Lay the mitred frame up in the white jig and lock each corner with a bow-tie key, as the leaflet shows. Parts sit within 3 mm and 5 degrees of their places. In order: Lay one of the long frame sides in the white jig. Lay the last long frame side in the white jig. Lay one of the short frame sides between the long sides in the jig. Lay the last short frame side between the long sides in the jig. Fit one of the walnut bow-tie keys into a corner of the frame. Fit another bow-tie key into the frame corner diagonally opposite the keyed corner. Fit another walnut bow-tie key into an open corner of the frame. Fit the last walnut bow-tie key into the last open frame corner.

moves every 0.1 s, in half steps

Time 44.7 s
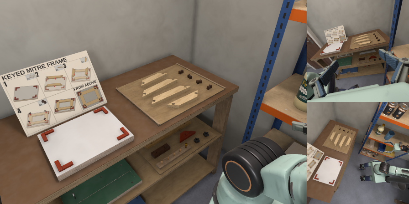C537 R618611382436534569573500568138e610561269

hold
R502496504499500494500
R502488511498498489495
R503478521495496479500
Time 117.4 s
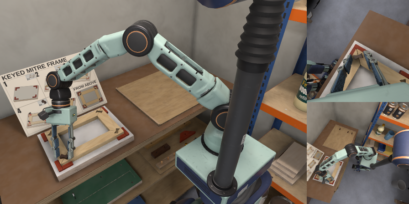C537 R413662390494590457401499511045e495559410

R503482502
R511466509500500503500
R536462531501496508500
R563470552502492514503
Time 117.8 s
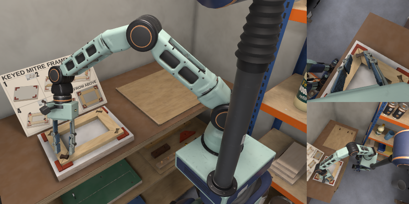C537 R416657392492590457401496510045e500554411

R580480566504492518500
R585490567506490518504
R586498568508490516500
R585500570509490517500
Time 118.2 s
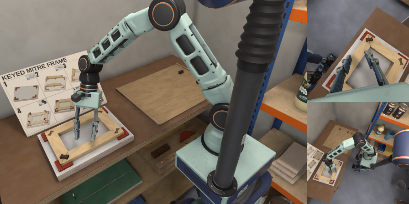C537 R434654407482590460402481503050e517541415

R586500568510490516500
R586500568510490516503
R585502570512490514500
R585502570513488513500
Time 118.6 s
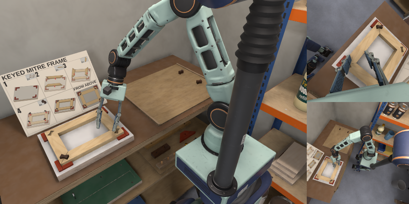C537 R450654420473590465405470496053e532534417

R585500567513488513500
R586500568514490511503
R587502571517490511500
R584502568517490511500
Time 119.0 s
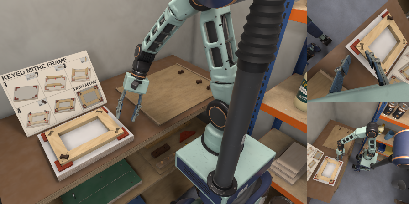C537 R472654438465590474410460483056e544530415

R584502568515490510500
R585500570517490508504
R586500568518490506500
R586502568519490505500
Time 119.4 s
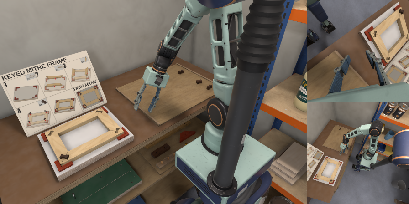C537 R490654453460590483414457472060e552528414

R585502570519490505500
R584502568519490505500
R586500568520490503500
R586500568520490500500
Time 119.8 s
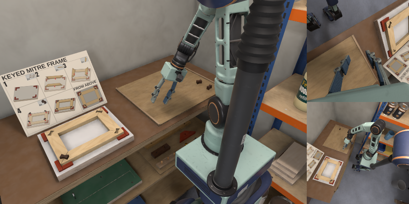C537 R509654468457590493419458459060e558527415

R587502571520490500500
R585502570520490498500
R587502571520490498500
R587500571520490498500
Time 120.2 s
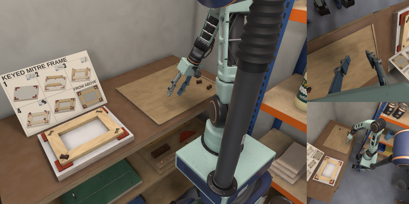C537 R529654483457590503422465447060e562529419

R587500571521490496500
R586502568521490493500
R585502567519492492500
R585502570518492494500
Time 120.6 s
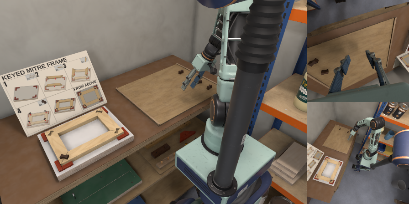C537 R548655498460591513426476437060e567531425

R585502570519490492500
R586504568517490491500
R586508568519492489500
R585514567517492488500
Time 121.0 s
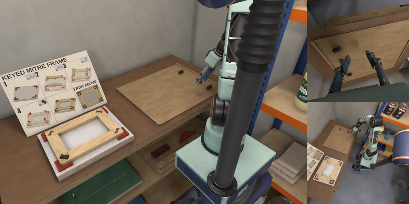C537 R564655511464591520429487430060e573535433

R574524558514492488500
R557534547512494491500
R535534530
R516526512504500498500
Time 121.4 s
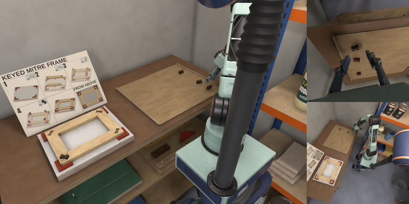C537 R580662523469591527433499426060e578541441

R503516502
R500508500501500498500
R500504500
hold
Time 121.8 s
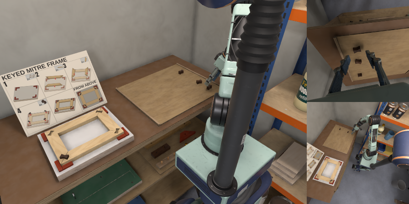C537 R580664523469591528433500426060e579542442

hold
hold
hold
R500512500500498500500
R500524500500496500492
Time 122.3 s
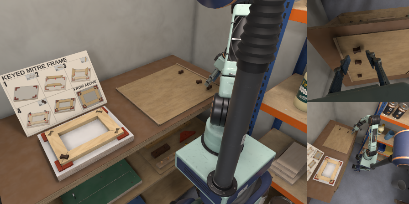C537 R580666523469591528434500425060e579542443

R500528500
R500522500500500500481
R501516498
R500510500
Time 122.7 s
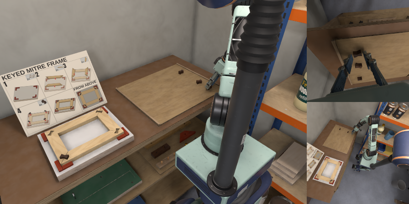C537 R580670523469591527434500425040e581544445

hold
hold
R500500500500500500481
hold
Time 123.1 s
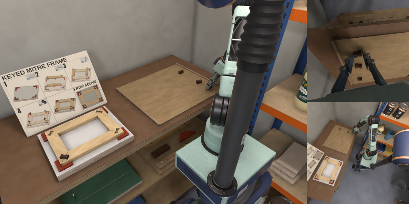C537 R580671523469591527434500425030e581545446

hold
hold
hold
hold
R500500500500500500490
